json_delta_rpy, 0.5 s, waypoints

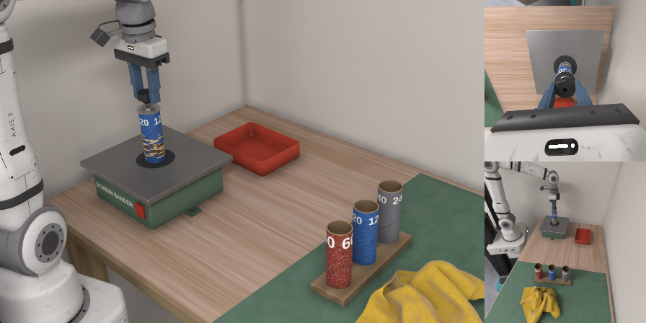R 443 -1 238, -1 0 -100, 24 97 0, 37. Camera -553 -755 773, 76 42 -50, 45 -89 -6

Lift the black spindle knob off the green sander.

{"arm": {"position": {"x": 4.1, "y": -9.0, "z": 10.1}, "rotation": {"roll": 0.0, "pitch": 0.0, "yaw": -3.2}, "grip": 0.24}}
